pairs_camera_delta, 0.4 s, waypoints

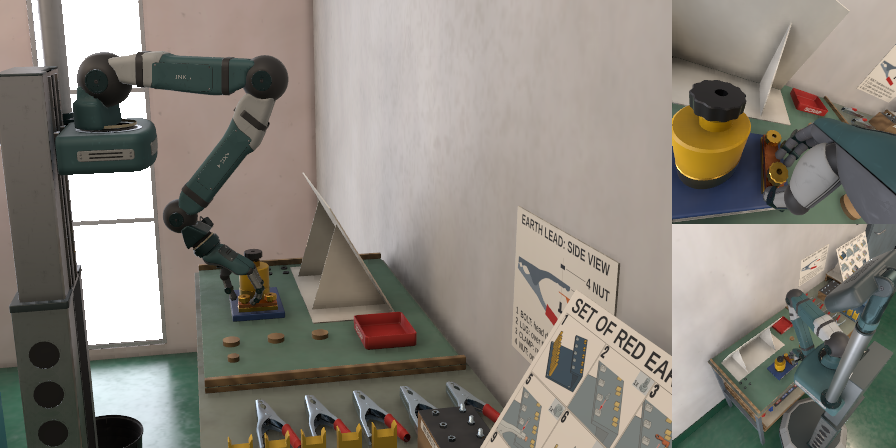R -210 165 1853, 11 88 47, 93 8 -36, 38, tips 14 20 124, 24 73 125, 6 73 125. Base. Camera 685, -1 -97 -25

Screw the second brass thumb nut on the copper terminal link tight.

position x=+0 y=-13 z=-4 grip=-2 thumb thumb_x=+1 thumb_y=+1 thumb_z=+0 index index_x=+0 index_y=-1 index_z=+0 middle middle_x=+0 middle_y=-1 middle_z=+0 | base forward=+0 left=+0 turn_left=+0.0
